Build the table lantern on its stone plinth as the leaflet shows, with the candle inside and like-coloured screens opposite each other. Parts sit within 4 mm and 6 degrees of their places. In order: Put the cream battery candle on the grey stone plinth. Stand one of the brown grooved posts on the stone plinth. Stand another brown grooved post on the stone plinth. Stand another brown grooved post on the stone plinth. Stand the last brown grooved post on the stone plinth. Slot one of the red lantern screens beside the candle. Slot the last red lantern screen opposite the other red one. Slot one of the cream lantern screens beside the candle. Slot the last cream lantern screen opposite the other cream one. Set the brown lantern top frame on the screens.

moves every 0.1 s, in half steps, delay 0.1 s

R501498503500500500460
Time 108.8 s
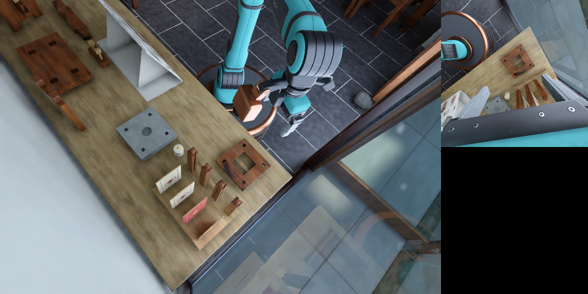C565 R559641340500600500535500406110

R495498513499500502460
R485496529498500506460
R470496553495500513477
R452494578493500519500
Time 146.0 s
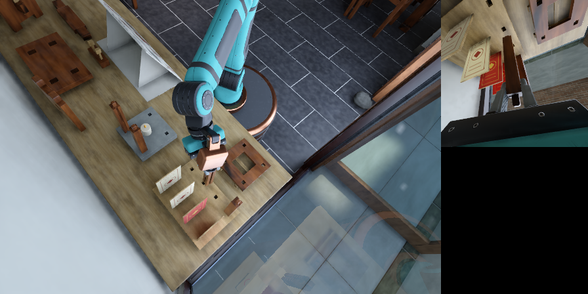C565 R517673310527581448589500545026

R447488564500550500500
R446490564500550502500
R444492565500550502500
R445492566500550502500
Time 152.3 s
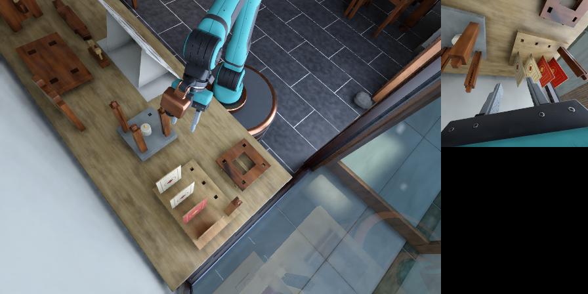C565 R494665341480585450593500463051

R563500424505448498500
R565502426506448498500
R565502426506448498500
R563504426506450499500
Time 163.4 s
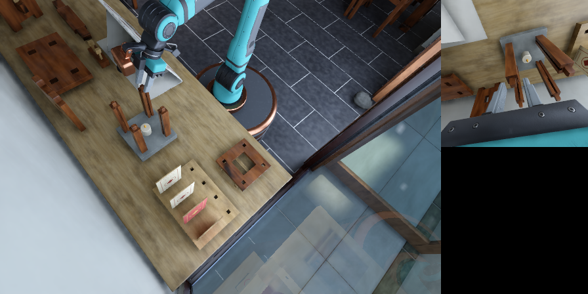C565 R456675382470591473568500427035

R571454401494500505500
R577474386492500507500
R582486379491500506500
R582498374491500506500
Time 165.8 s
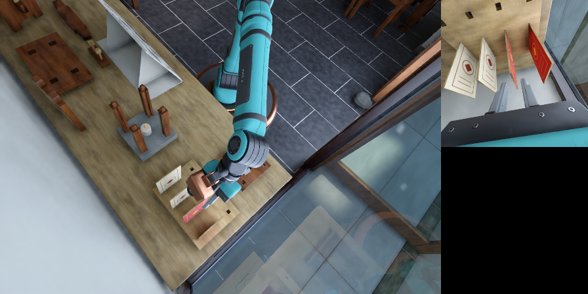C565 R510682287455579458567499426028

R493512496
R484526488
R477540480
R472546477
R475540479
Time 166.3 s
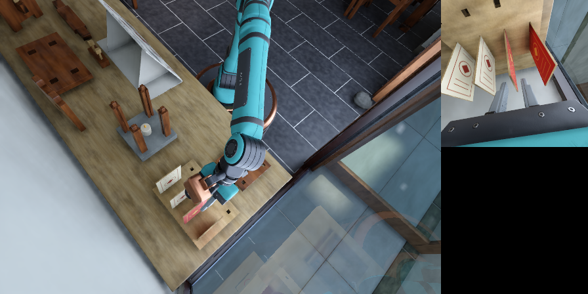C565 R508685285455579458567498426028

R481530485
R488516492
hold
hold
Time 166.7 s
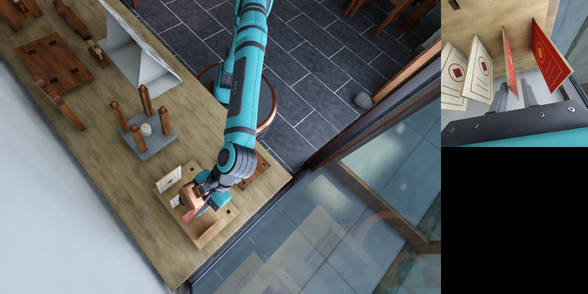C565 R505691282455579458567499426028

R501498503500500500472
hold
hold
hold
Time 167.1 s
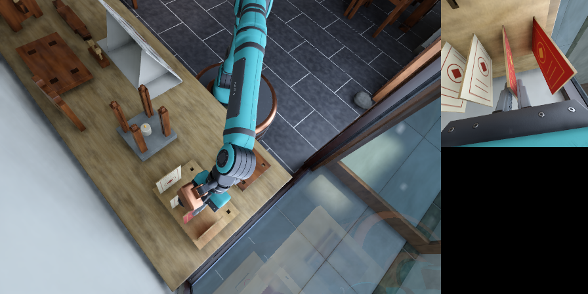C565 R504692282455579458567499426004

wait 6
R501478503
R500458504
R500432504
R498412506500496500500
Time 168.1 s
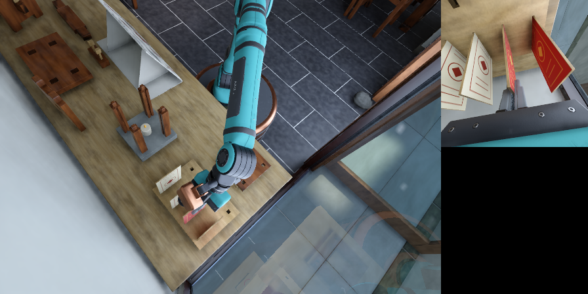C565 R504690282455579458567498426003

R497388508499486502500
R496368509499476502500
R493358514499464502500
R489358519500456500500
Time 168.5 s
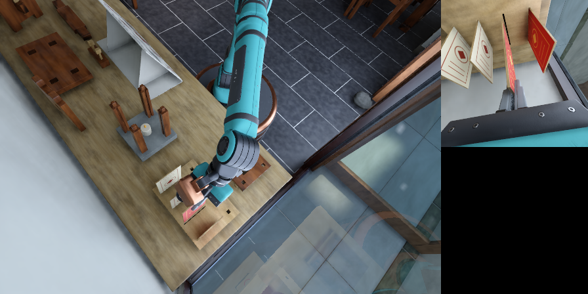C565 R504677282457579457570499428003

R482364526500450500500
R473368535499448499500
R468374545497446500500
R459382554498446501500
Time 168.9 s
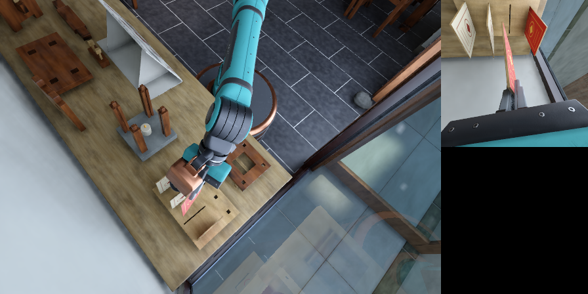C565 R502656285468579448584499446003

R452392564498446501500
R444402574500446500500
R436416582500446500500
R431428588500446500500
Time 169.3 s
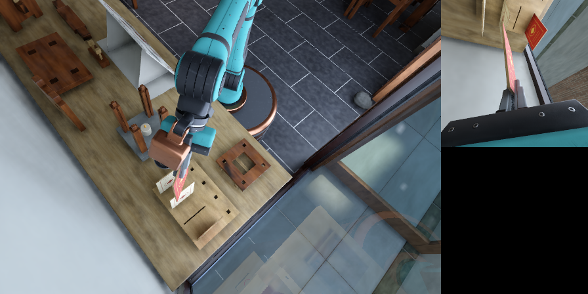C565 R494636294486579440597499476003

R427442595498446501500
R424454598498446501500
R421466600500446502500
R419478603500446502500
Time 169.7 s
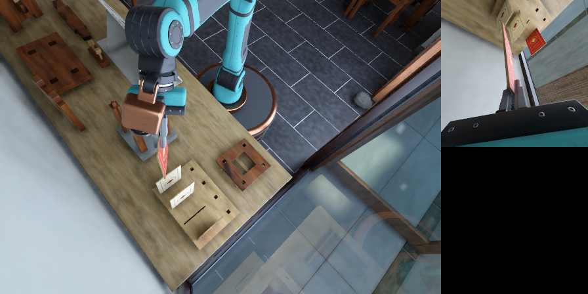C565 R482627308504579439600499506003

R418490605500446500500
R418498607500446500500
R418506605500446500500
R417516607502448500500
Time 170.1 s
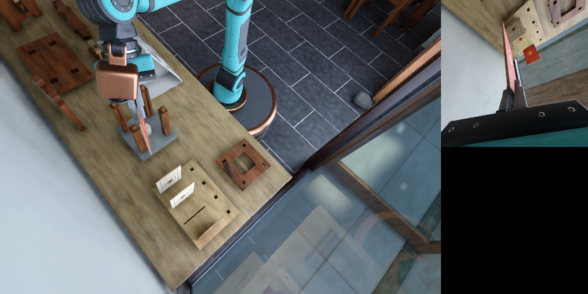C565 R471625322519579441595500531003

R416526608502448501500
R417534607502452501500
R423542596502460501500
R435548581502472501500
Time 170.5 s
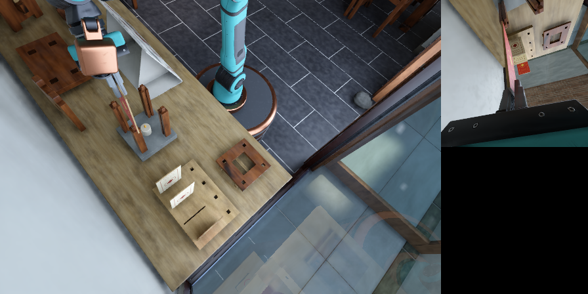C565 R456628341536579450581500559003

R456548558
R476542535
R489528517
hold
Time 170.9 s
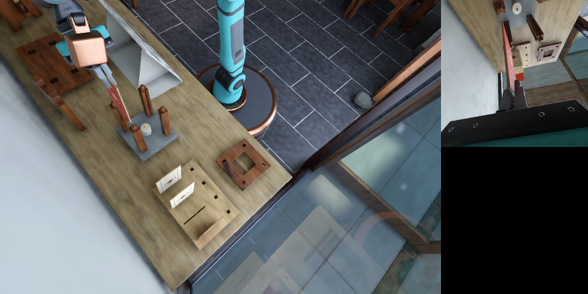C565 R448635351542579455573500568003

hold
hold
R502498504
hold
hold
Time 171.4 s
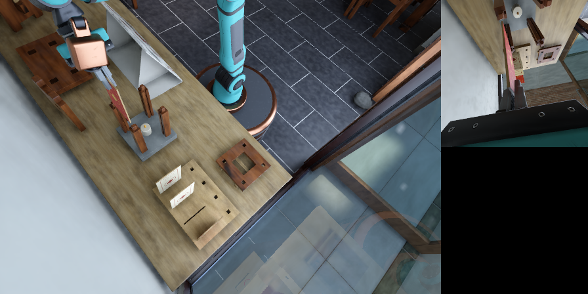C565 R447637351542579455573500568003

R502500504
R502502504
R502506504
R502508504
R501510503
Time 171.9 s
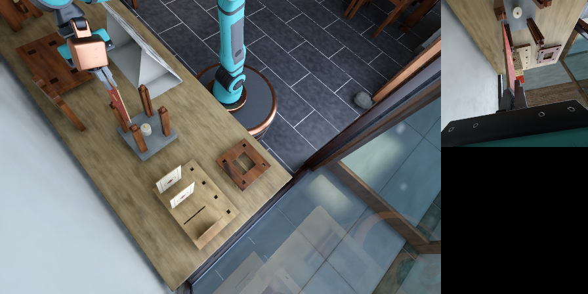C565 R447638351542579455573500568003

R501510503
R501510503
R502510504
R502510504
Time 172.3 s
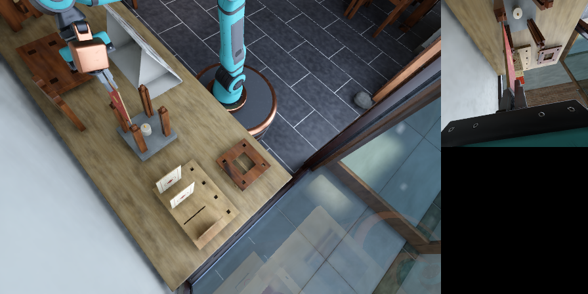C565 R447640351542579455573500568003

R502510504
R501510503
R501512503
R501512503
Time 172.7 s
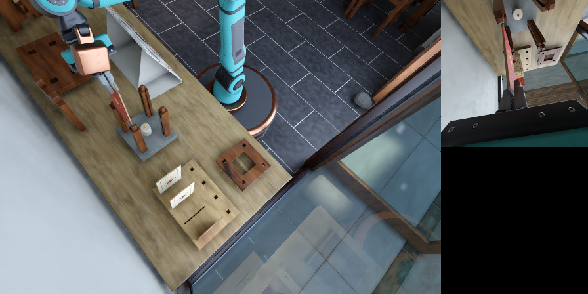C565 R447642352542579455573500568003

R502510504
R502506504
hold
hold
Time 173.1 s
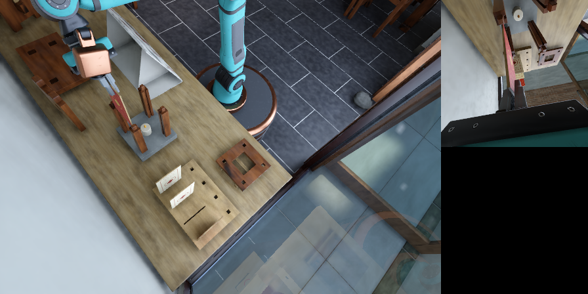C565 R447644352542579455573500568003

hold
hold
R502512501
R502528501
R502552501
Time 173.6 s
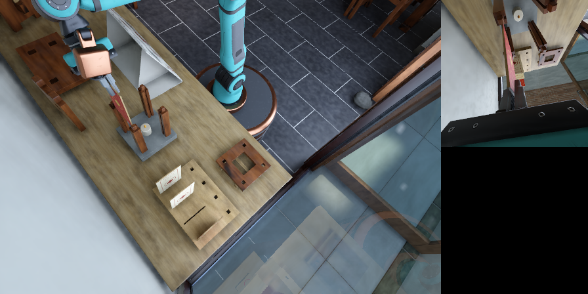C565 R447645352542579455573500568003

R501572503
R501588503
R501596503
R501600503
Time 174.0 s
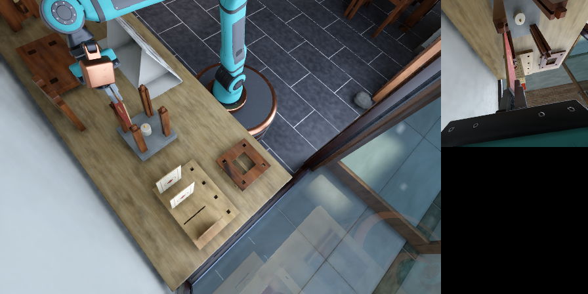C565 R447655351542579455573500568003

R501600503500500500500
R501596503
R501588503
R502576504
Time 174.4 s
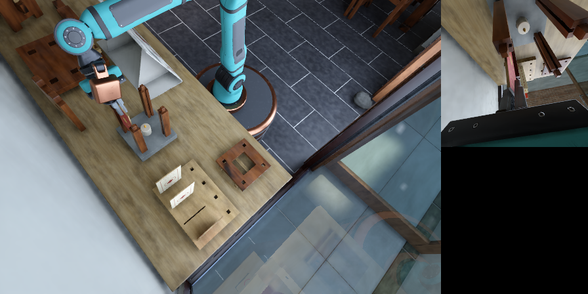C565 R447671351542579455573500568003

R502564504
R502548504
R501534503
R501520503
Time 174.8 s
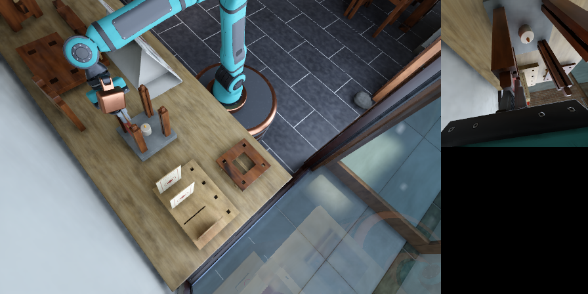C565 R447682351542579455573500568003

hold
hold
hold
hold
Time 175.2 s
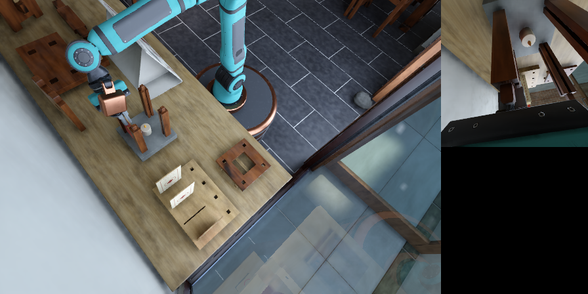C565 R447685351542579455573500568003

R502498501500500500525
hold
hold
hold
hold
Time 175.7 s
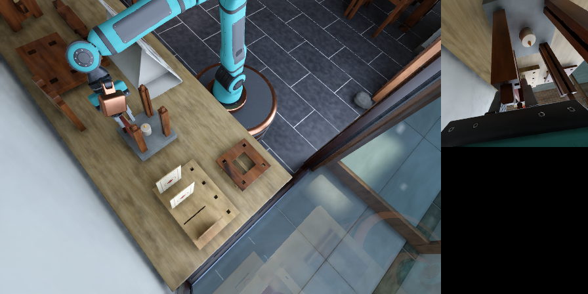C565 R447685351542579455573500568028

hold
R498480506
R496460509
R492436512
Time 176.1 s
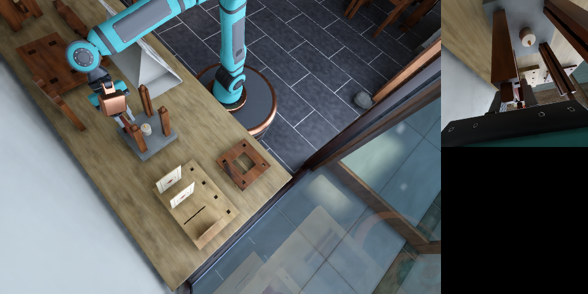C565 R447684352542579455573500568028

R495422511
R509424497500504500500
R530434477500510500500
R556452451500520500500
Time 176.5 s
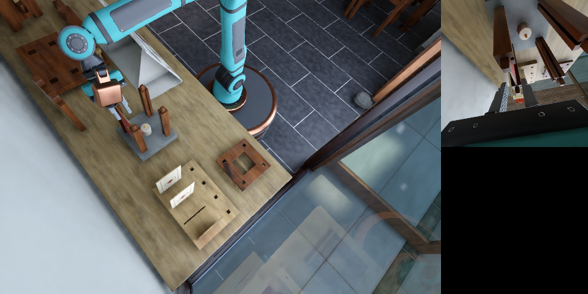C565 R447674352541579455574500568028

R575466432500532500500
R582478423499542502500
R583486420499548502500
R583492420499550502500
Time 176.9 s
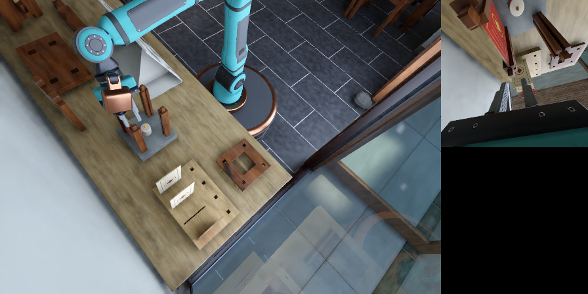C565 R457669341533580449584500554028

R581496420499550502500
R580500421497552501500
R581500421498552501500
R581504423498552502500
